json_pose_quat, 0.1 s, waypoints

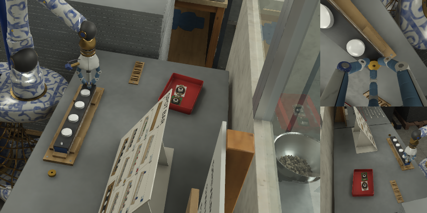R 346 -44 68, 1 0 -100, -23 97 0, 21, tips 0 -18 147, 17 9 147, -16 8 146. Base. Camera 653 -1353 1110, 0 76 -65, 99 8 10
{"arm": {"position": [0.346, -0.044, 0.068], "rotation": [0.004, -0.114, 0.994, -0.001], "gripper": 0.021, "thumb": [0.000, -0.018, 0.147], "index": [0.017, 0.009, 0.147], "middle": [-0.016, 0.008, 0.146]}, "base": [0.000, 0.000, 0.000]}

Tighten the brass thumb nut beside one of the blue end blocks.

{"arm": {"position": [0.345, -0.044, 0.069], "rotation": [0.004, 0.232, 0.973, 0.000], "gripper": 0.006, "thumb": [0.000, -0.005, 0.140], "index": [0.000, 0.000, 0.138], "middle": [-0.001, 0.001, 0.138]}}
